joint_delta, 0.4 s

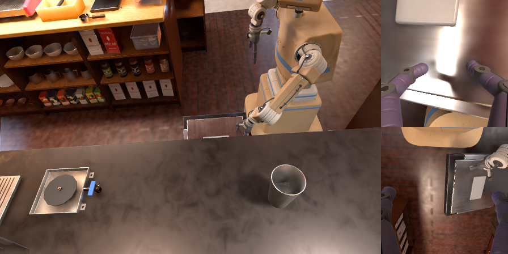R joints 141 -12 -83 94 -84 38 110, 282 21 797, 0 0 -100, 0 100 0, 126, tips 0 -74 146, 0 74 147. L joints 62 31 -125 89 -6 -47 -134, 357 231 300, 41 -5 -91, 16 -98 13, 50, tips 0 37 147, 0 -30 146. Torso joints 197. Camera 551 1156 1646, 8 -60 -79, -99 1 -10

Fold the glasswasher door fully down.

R501499499498500501498500 L436449483360558589496487t500496500i500500500
